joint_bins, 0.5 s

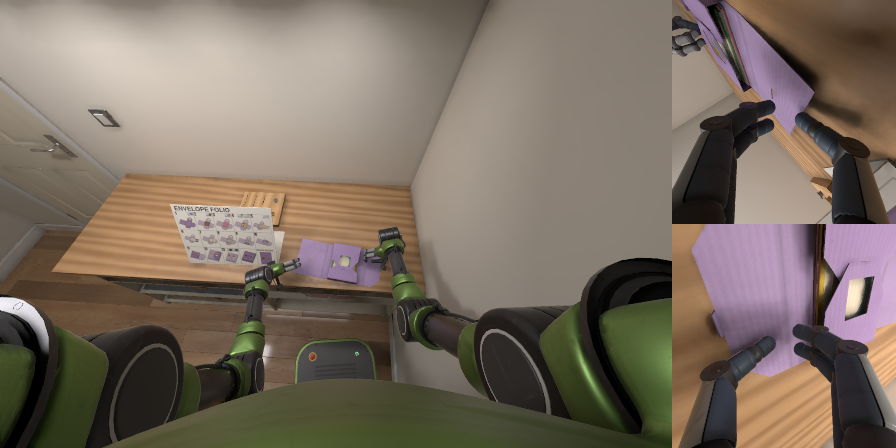R joints 1 10 62 -12 -75 -74, 511 -190 845, 11 45 -88, 22 86 47, 19, tips 0 -18 145, 12 18 147, -12 18 147. L joints 8 -5 72 12 -39 -91, 507 161 861, 49 -67 -55, 17 70 -69, 22, tips 0 21 146, 12 -18 147, -12 -18 147. Torso joints 835. Base. Camera 102 -3 1827, 53 -3 -85, -6 -100 0

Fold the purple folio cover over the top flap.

128 128 128 128 128 128 44 128 127 128 128 128 128 128 128 128 90 104 202 97 82 186 38 128 127 128 128 128 128 128 128 128 128 128 128 128
